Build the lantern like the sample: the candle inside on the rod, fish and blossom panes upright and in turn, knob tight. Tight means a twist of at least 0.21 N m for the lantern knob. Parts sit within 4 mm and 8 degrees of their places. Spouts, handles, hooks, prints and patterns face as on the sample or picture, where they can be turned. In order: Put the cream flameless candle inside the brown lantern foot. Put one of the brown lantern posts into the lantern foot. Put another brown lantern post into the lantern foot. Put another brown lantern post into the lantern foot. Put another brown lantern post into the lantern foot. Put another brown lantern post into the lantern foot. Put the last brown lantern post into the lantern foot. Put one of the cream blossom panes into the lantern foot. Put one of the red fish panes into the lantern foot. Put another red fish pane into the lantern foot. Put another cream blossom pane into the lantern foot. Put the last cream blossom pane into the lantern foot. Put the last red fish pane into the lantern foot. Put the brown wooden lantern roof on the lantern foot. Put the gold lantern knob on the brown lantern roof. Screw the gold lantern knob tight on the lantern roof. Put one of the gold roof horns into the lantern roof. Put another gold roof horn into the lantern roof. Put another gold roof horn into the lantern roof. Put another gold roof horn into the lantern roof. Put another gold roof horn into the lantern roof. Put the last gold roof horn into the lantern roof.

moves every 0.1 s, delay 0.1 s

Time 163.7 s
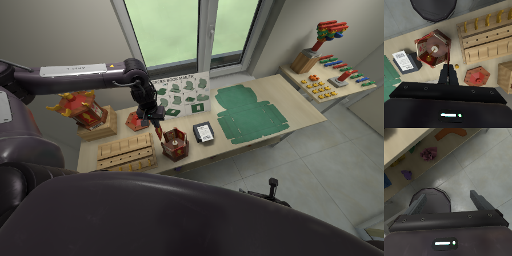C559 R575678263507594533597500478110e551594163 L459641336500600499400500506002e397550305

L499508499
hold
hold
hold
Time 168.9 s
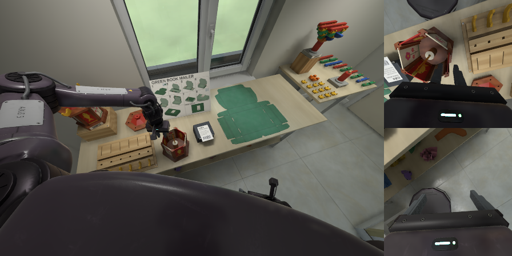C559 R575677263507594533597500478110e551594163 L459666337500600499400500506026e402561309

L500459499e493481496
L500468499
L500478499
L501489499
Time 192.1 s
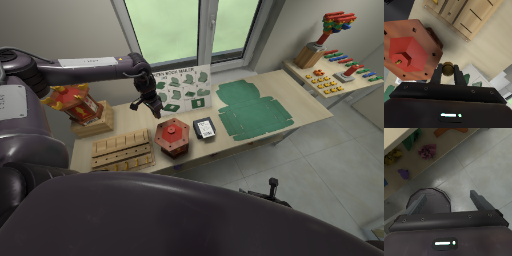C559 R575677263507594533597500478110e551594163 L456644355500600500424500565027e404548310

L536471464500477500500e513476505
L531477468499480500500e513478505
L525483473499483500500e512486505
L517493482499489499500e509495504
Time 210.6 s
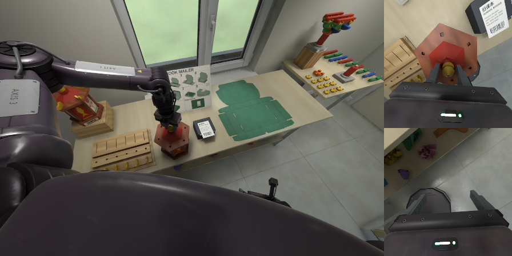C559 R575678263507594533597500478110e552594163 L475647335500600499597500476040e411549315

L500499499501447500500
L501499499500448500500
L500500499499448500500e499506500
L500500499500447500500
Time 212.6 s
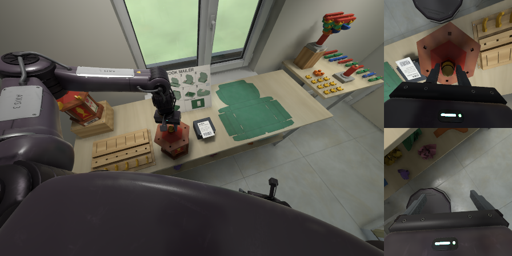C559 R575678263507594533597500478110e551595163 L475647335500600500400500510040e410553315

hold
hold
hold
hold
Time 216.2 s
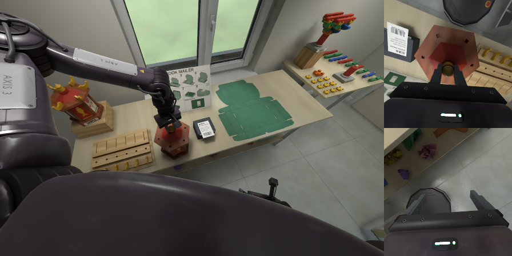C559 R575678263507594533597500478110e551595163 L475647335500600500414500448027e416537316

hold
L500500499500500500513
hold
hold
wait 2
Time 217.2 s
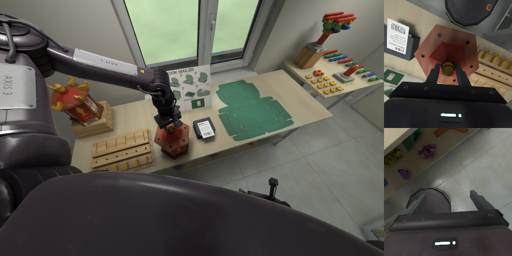C559 R575678263507594533597500478110e551595163 L475647335500600500422500437040e416537316

L500499500500448500500
L500500499500447500500e497508500
L500500499500447500500
L500499499500447500500
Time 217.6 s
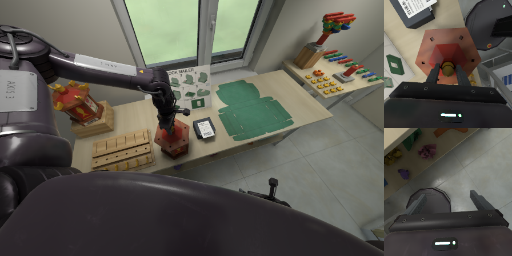C559 R575678263507594533597500478110e551595163 L475647335500600499480499402040e414542316

L500499499500447500500
L500499499500447500500e497507499
L500500499500447500500
L500499499500447501500
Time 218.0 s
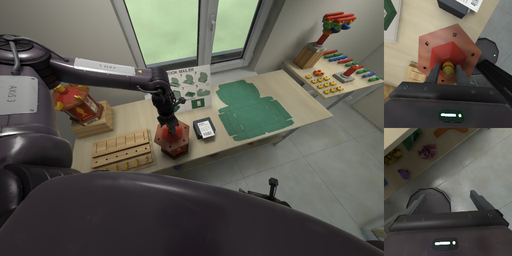C559 R575677263507594533597500478110e551594163 L475647335501600499565499424040e412545316

L500499499500447501500
L500499499501448500500e500504500
L500500499501447500500
L500500499500447500500
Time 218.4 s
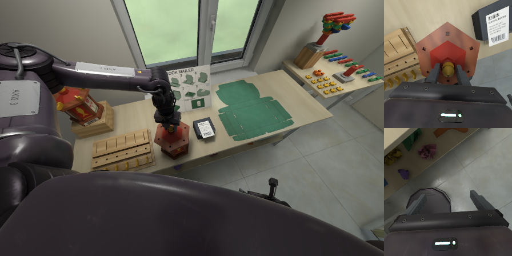C559 R575678263507594533597500477110e551595163 L475647335500600500600500494040e411549315

L500500499500447500500
L500499499500447500500
L500499499500447500500e499506500
L500499499500447500500
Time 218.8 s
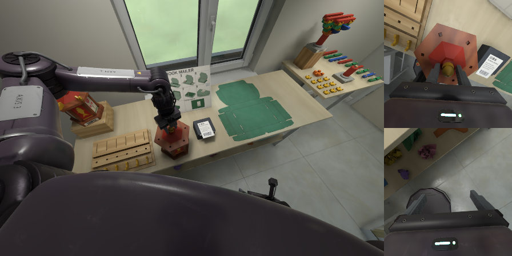C559 R575678263507594533597500478110e551595163 L475648335500600500573500568040e410553315

L501499499500447500500e501497502
L500500499500447500500
L500499499500448500500e500501501
L500500499500447500500e501500501
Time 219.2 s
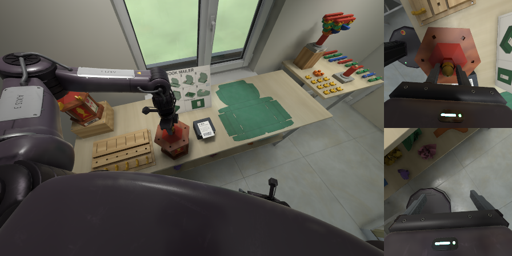C559 R575678263507594533597500478110e551595163 L475648335500600500501500600040e410553315

L501499499500447500500e502497502
L500499499500447500500
L500499499500447500500e499503500
L500500499500447500500
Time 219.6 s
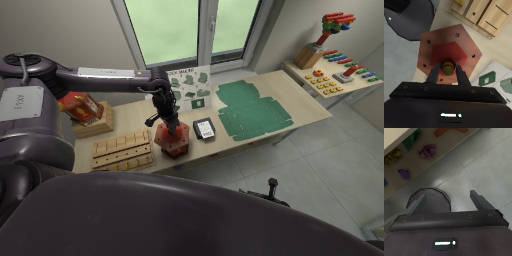C559 R575678263507594533597500478110e551595163 L475648335500600500429500570040e410553315

L500499499500447500500
L500499499500459500500
L500500499500480500500
hold
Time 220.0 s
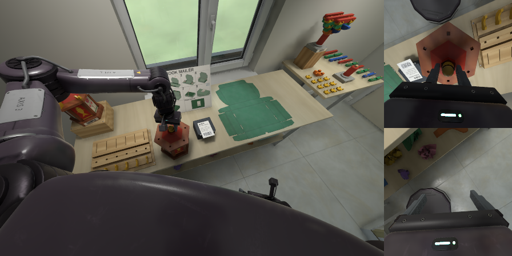C559 R575678263507594533597500478110e551595163 L475647335500600500401500511040e409555314

L500499499
hold
L500499499500500500460
hold
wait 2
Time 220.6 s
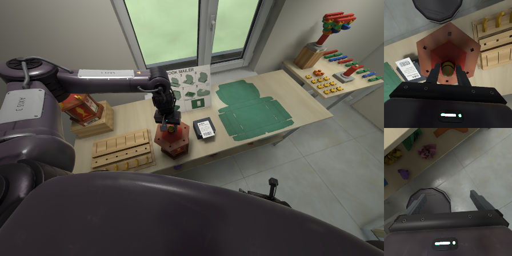C559 R575678263507594533597500478110e551595163 L475647335500600500400500510035e409556314

hold
hold
L500500499500512500500e501494501
L500500499500534500500
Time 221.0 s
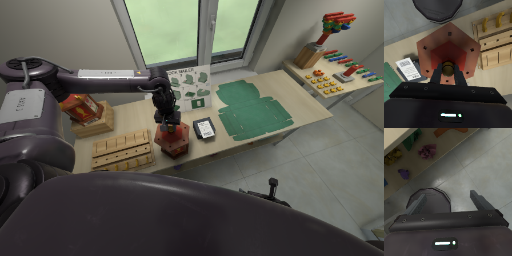C559 R575678263507594533597500478110e551595163 L475647335500600500401500512028e409556314

L500501499500548500500
L500502499500552500500
L500502499500553500500e502494502
L500502499500553500500
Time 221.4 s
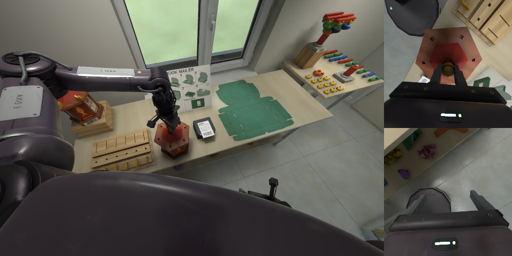C559 R575677263507594533597500478110e551595163 L475647335500600500433500574027e410553315

L500501499500553500500
L500501499500553500500e501494501
L500501499500553500500
L500501499500553500500e504491502
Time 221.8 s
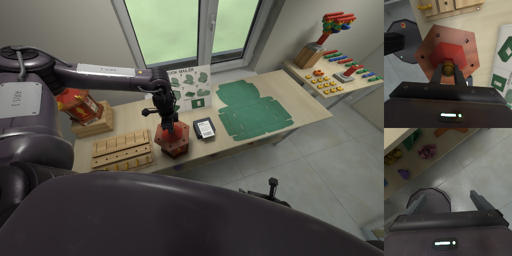C559 R575677264507594533597500478110e551595164 L475647335500600500507500600027e411550316

L500501499500552499500
L500501499500552499500
L500501499500553500500e503492501
L500501499500553500500
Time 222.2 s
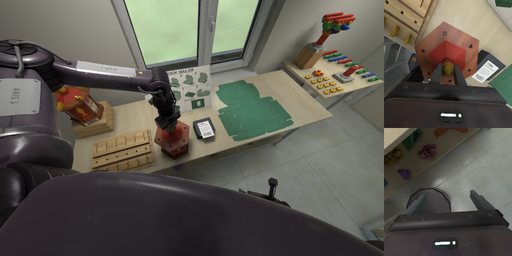C559 R575678264507594533597500477110e551595164 L475648336500600500569500572027e412548316

L500501499500553500500
L500501499500553500500e503491501
L500501499500553500500
L500502499500553500500
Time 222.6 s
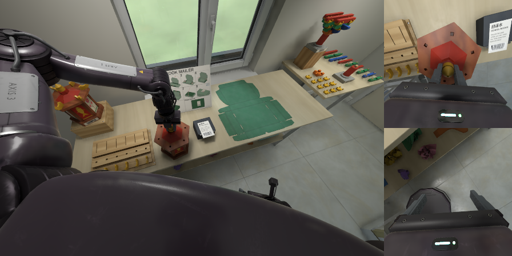C559 R575678264507594533597500478110e551595164 L475647336500600500600500490027e413543316

L500502499500553500500e504491501
L500502499500553500500e503496501
L500502499500553500500
L500502499500553500500
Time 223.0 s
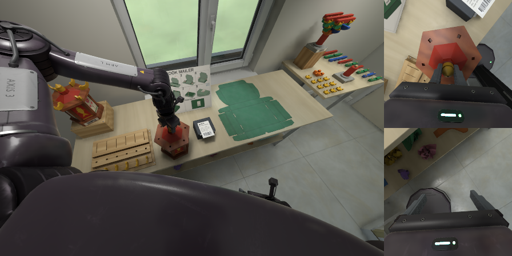C559 R575678264507594533597500478110e551595164 L475647336500600500562500421027e415540317

L500502499500553500500e498503500
L500502499500553500500
L500502499500553500500e499501500
L500502499500553500500e498503500
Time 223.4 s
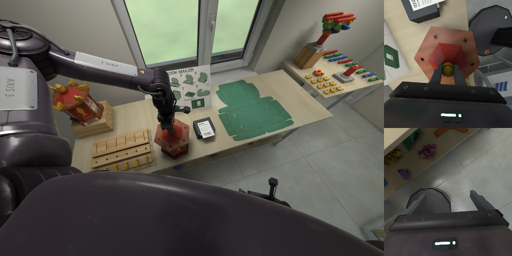C559 R575678264507594533597500478110e551595164 L475647336500600500496500400027e415540317

L500502499500552500500
L500502499500553500500
L500502499500541500500
L500502499500520500500
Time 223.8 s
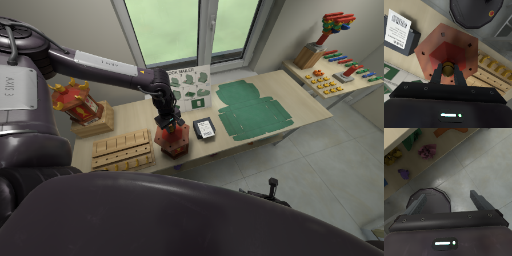C559 R575678264507594533597500478110e551595164 L475647336500600500426500433027e416539317

hold
hold
L500500499500500500500
hold
hold
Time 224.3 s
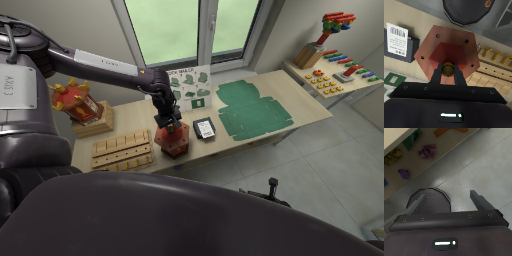C559 R575678264507594533597500478110e551595163 L475647335500600500415500448027e416538317

hold
L500499499500500500500
hold
hold
hold
L500499499500500500513
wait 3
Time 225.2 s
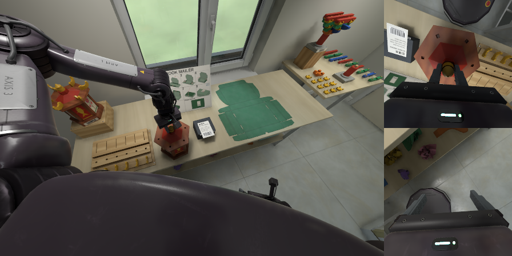C559 R575678263507594533597500478110e551595163 L475647335500600500414500448031e416538316

hold
L500500499500484500500
L500501499500462500500
L500502499500449500500
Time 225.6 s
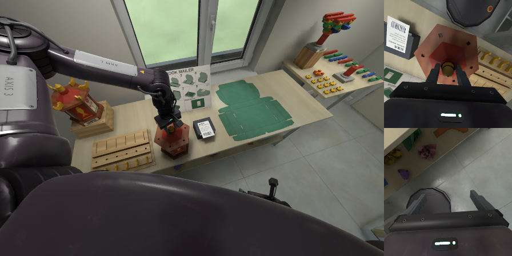C559 R575678263507594533597500478110e551595163 L475647335500600500420500440040e415538316

L500501499500446500500
L499500499500445500500e498508500
L500499500500445500500
L501499499500446500500
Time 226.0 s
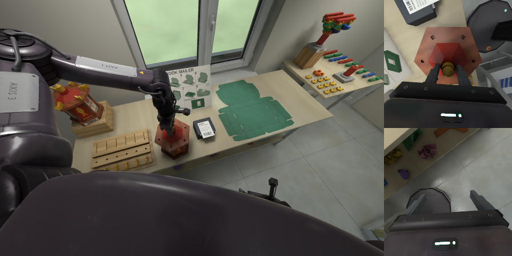C559 R575678263507594533597500477110e551595163 L475648335500600500497500400042e414543316

L500499499500445500500
L500499499500445500500
L500499499500445500500e497505499
L500499499500445500500
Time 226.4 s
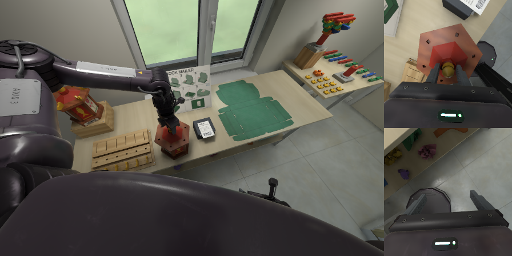C559 R575678263507594533597500478110e551595163 L475648335500600499572499431041e412548316

L500499499500446500500
L500500499500446501500
L500500499500445501500
Re501501501 L500499499500445500500e499505499
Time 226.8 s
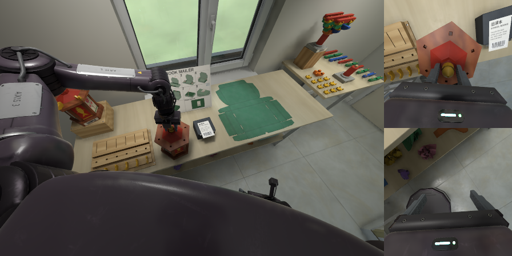C559 R575678263507594533597500478110e551595163 L475648335500600500600500506040e411550315

L500499499501445500500
L500499499500445500500
L500499499500445500500e499504500
L500499499500446500500e502497502
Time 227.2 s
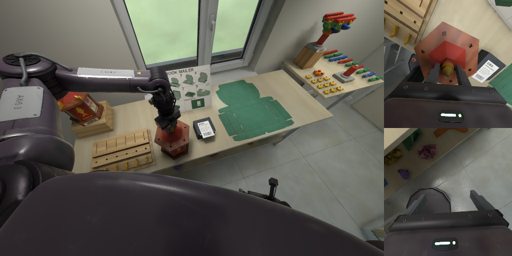C559 R575678263507594533597500478110e551594163 L475648335500600500562500578040e409553315

L500499499500446500500
L500499499500445500500e501502501
L500500499500445500500e502498502
L501499499500445500500e502497502
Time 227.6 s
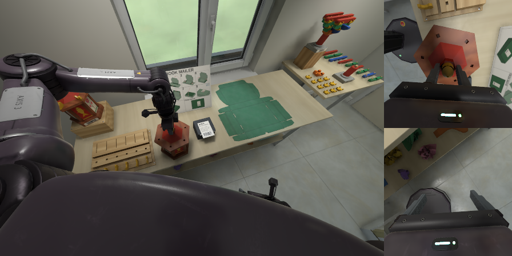C559 R575678263507594533597500478110e551594163 L475648335500600500484500599040e409554315

L500499499500446500500
L500499499500460500500
L500499499500482500500
L499500499500496500500
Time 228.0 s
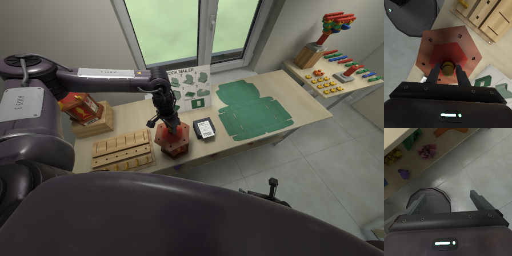C559 R575678263507594533597500478110e551595163 L475647335500600500426500568040e410554315

L500499499
L500499499500500500460
hold
hold
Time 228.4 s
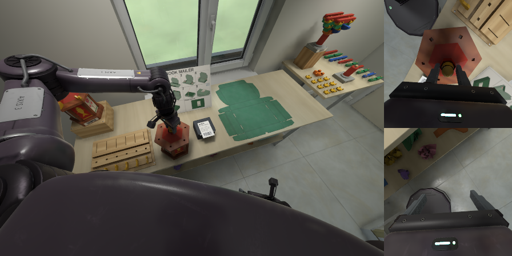C559 R575678263507594533597500478110e551595163 L475647335500600500425500567040e409554315

hold
hold
L500500499500515500500e502495502
L500501499500537500500
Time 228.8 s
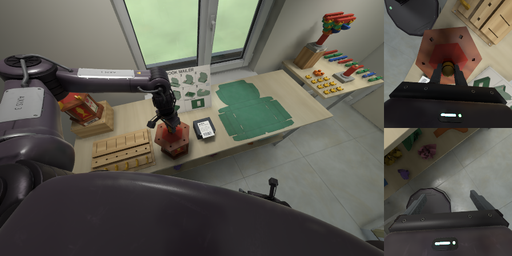C559 R575678263507594533597500478110e551594163 L475647335500600500427500569029e409554315

L500501499500551500500
L500502499500555500500
L500502499500555500500e504493502
L500502499500555500500
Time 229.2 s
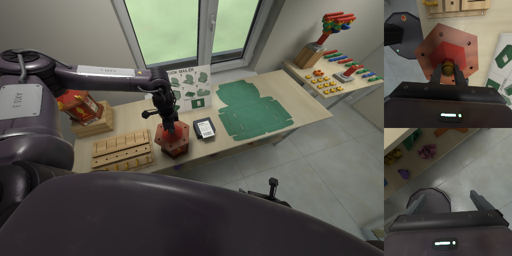C559 R575677264507594533597500478110e551595164 L475647336500600500494500600029e410552315

L500502499500555500500
L500502499500556500500e504492502
L500502499500550500500
L500502499500541500500
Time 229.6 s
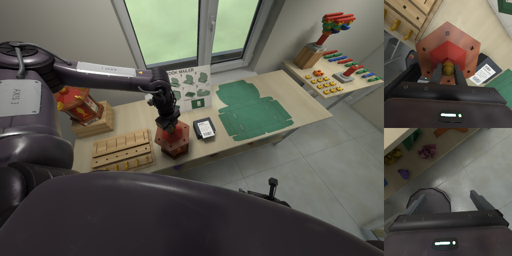C559 R575678264507594533597500477110e551595164 L475648336500600500562500578029e411548316

L500502499500535500500
L500502499500534500500
L500502499500534500500e503494501
L500502499500534500500
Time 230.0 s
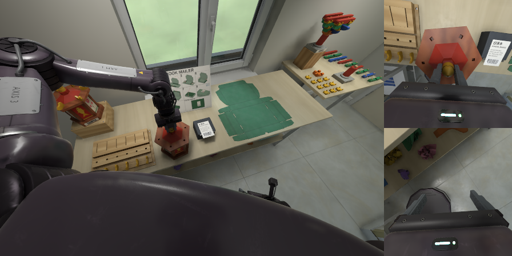C559 R575678264507594533597500478110e552595164 L475648336500600500597500526029e412547316

L500502499500534500500
L500502499500534500500
L500502499500534500500e503493501
L500502499500534500500
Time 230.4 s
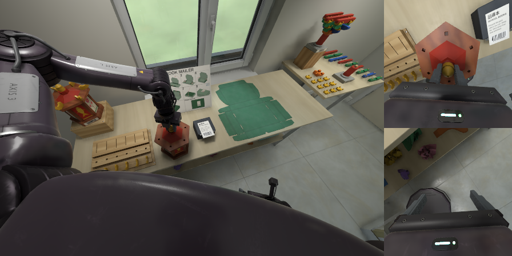C559 R575678264507594533597500478110e551595164 L475647336500600500598500481029e413544316

L500502499500534500500
L500502498500534500500
L499502498500534500500
L499502498500534500500
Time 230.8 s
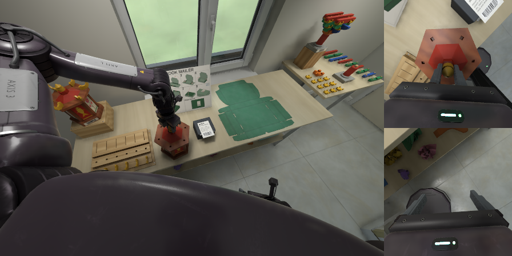C559 R575678264507594533597500478110e551595163 L475648336500600500573500431027e414541317

L499502498500534500500e499501500
L499502499500535500500
L499502499500529500500
L499502499500520500500
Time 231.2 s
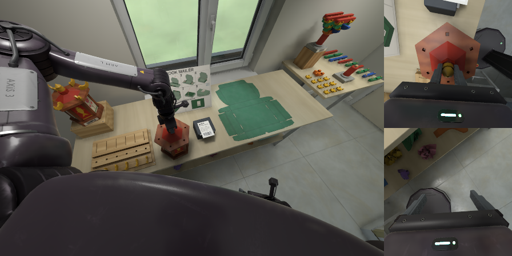C559 R575678264507594533597500478110e551595164 L475647336500600500536500407027e415540317

L500500499500497500500
hold
hold
hold
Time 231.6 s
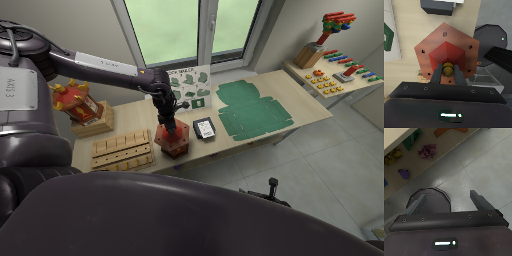C559 R575677263507594533597500478110e551595163 L476647335500600500529500404027e415540316

hold
L499500499500507500500
L499501499500514500500
L499501499500518500500
L499502499500520500500e497507500
